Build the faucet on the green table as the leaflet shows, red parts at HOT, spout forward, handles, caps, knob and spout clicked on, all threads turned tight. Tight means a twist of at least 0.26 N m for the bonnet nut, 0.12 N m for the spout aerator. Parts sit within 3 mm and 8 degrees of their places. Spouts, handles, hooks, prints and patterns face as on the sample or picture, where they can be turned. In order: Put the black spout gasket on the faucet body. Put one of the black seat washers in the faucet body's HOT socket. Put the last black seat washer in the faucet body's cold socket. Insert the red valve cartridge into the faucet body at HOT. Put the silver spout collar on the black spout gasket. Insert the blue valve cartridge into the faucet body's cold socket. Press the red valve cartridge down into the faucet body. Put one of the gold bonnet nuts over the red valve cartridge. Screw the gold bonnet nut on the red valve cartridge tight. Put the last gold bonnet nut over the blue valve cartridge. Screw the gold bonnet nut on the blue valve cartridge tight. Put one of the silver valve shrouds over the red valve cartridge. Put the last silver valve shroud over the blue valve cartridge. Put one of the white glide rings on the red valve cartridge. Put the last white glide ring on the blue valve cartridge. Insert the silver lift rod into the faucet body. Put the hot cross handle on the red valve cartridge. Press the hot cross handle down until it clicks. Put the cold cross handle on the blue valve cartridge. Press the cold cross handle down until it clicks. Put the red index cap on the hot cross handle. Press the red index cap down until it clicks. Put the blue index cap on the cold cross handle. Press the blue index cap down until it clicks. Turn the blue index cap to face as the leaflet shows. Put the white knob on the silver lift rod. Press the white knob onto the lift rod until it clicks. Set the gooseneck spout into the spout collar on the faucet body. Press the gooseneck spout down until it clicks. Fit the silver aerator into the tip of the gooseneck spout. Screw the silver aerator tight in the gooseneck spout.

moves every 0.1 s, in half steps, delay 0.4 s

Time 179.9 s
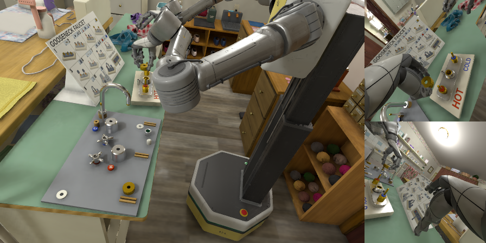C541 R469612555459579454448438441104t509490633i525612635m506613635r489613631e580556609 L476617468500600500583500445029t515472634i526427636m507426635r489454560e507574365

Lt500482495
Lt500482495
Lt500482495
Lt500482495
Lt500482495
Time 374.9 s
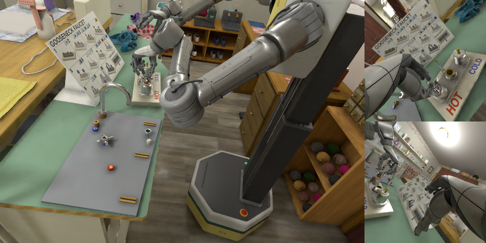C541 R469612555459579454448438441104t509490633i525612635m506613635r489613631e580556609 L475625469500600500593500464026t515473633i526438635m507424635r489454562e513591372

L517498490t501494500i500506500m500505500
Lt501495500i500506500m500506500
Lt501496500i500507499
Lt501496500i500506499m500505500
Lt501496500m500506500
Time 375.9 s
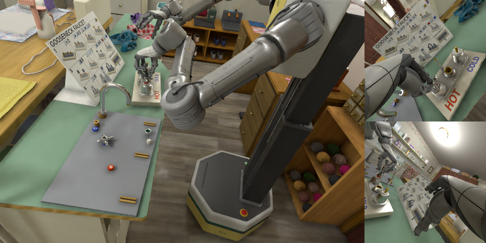C541 R469612555459579454448438441104t509490633i525612635m506613635r489613631e580556609 L477625467500600500593500464006t516463634i526445635m507437636r489457571e514592371

L502510499t501496500
L503512498t500499500m500499500
L502514496t500495498i499502499m500502499r500500499
L502518496t500496499i500502500r500499497
L502518496t500495499r500500497
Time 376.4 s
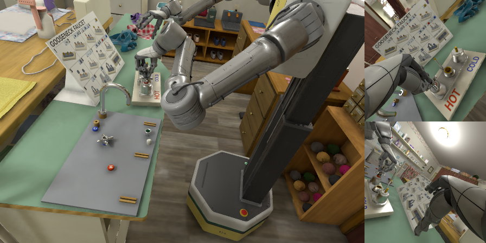C541 R469612555459579454448438441104t509490633i525612635m506613635r489613631e580556609 L477626468500600500593500464000t517457634i525446635m507445635r489457571e514592371

L504520495t501491497i499503499m499503499r500500497
L505522497t501488495i499503498m499504498r500500497
Lt501488496r500500497
Lt501489497r500500497
Lt501489496r500499497
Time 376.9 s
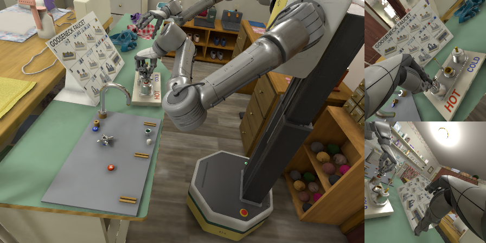C541 R469612555459579454448438441104t509490633i525612635m506613635r489613631e580556609 L477626468499600501593501464000t517457635i525448635m507447634r489457568e514593371

Lt501489496r500499497
L501498497500500500500t501489496m500503499
L503488498497500499500t500493498i499501500m500500499r500501500
L505474497t499501499i500496500m500494500r500501505
L507456496t499507500i501491500m500489501r500500508
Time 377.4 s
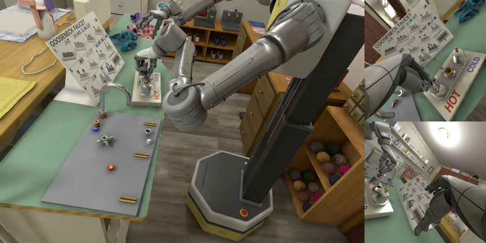C541 R469612555459579454448438441104t509490633i525612635m506613635r489613631e580556609 L477626468499600501593501464000t518456634i525447634m506448634r489456563e515593371

L505448497t499508501i501491501m500490502r500500507
L502462499i500493501r500500504
L501484497
hold
hold
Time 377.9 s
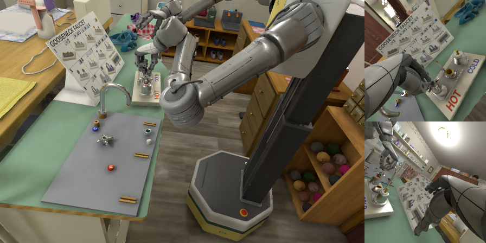C541 R469612555459579454448438441104t509490633i525612635m506613635r489613631e580556609 L477620467499600500593501464003t517459634i526440635m506439634r489456569e513591371

L495488480500498500500i500501500
L488474459500496500500t499504500i500497500m500496500
L479462436500492500500t499507500i500494500m500493500e505462449
L470454416500490500500t499509500i500490500m500490500
L462450399500488500500t498510500i500489500m500490500
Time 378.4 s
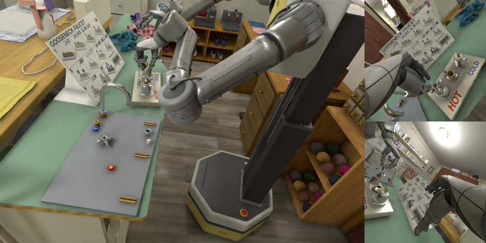C541 R469612555459579454448438441104t509490633i525612635m506613635r489613631e580556609 L477616467500600500593500464012t516463635i526435636m506436635r489457571e511589372

L460452387500486500500t498511500i500489500m500489500
L458466379500484500500t498511499i500490500m500489500
L456486375500484500500i500493500
L454512376500484500500
L456536380500486500500e557478439
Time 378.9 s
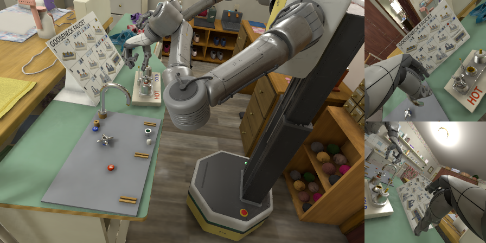C541 R469612555459579454448438441104t509490633i525612635m506613635r489613631e580556609 L469605446500600500596500473035t514475635i526423636m506423635r489457571e514579357

L459558385498486501500e554488450
L461570393498486501500
L463578401498486501500
L469580411499486503500
L480582438501490502500
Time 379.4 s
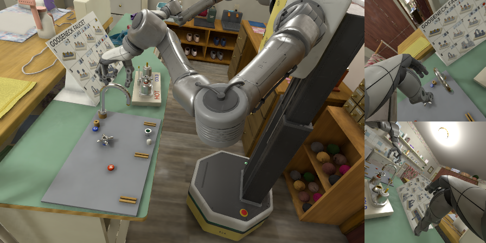C541 R469612555459579454448438441104t509490633i525612635m506613635r489613631e580556609 L456607413500600501599500486053t513484634i526415636m506414635r489457571e529569336

L490580467
L496564489
L500542500
L504522502498500501500
hold
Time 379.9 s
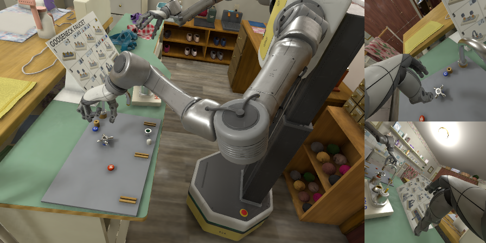C541 R469612555459579454448438441104t509490633i525612635m506613635r489613631e580556609 L448629391501600501600499497053t513484634i526415636m506414635r489457571e540572329

hold
hold
hold
hold
L502498503
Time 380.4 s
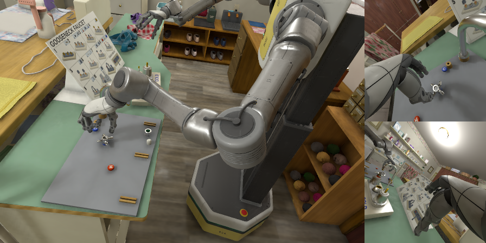C541 R469612555459579454448438441104t509490633i525612635m506613635r489613631e580556609 L448637390500600500600500497053t513484634i526415636m506414635r489457571e541578331

hold
L502498503
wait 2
L503516498
L503536498500502500500
L503548498
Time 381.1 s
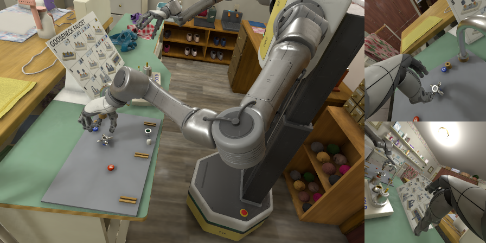C541 R469612555459579454448438441104t509490633i525612635m506613635r489613631e580556609 L447637391500600500600500497053t513484634i526415636m506414635r489457571e541578331

L502550499
L503542501
L503528501
L502512499
L503502501e495498503
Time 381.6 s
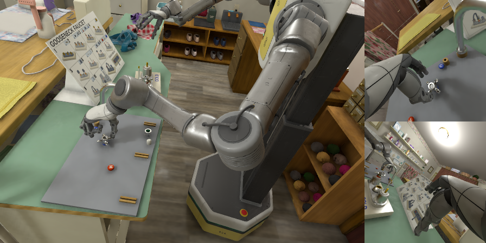C541 R469612555459579454448438441104t509490633i525612635m506613635r489613631e580556609 L448647390500600500600500496053t513484634i526415636m506414635r489457571e542584333

hold
hold
Lt500498500i500502500m500502500
Lt501494501i500505500m500505500
Li500505500m500505500
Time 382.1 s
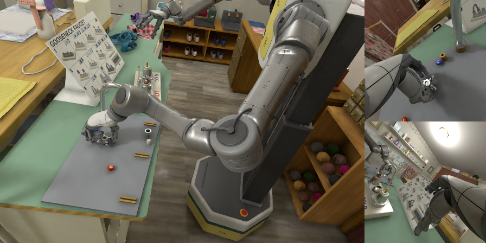C541 R469612555459579454448438441104t509490633i525612635m506613635r489613631e580556609 L448651390500600500600500496053t513484634i526415636m506414635r489457571e542586334

Lt501496500i500506500m500505500
Lt501495500i500506500m500505500
Lt501495500i500506500m500505500
Li500506500m500505500
Lt501495500i500506500m500502500
Lt500500499i500506500m500500499
